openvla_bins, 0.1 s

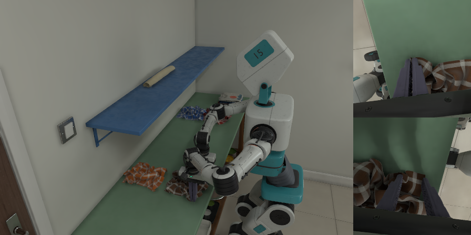R 141 333 1531, 4 89 45, 93 12 -34, 42. L 83 400 1407, 4 90 44, -93 -12 35, 3. Base. Camera 999, -4 -90 -44

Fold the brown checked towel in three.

129 124 126 127 129 128 50 128 128 128 128 128 128 11 128 128 128
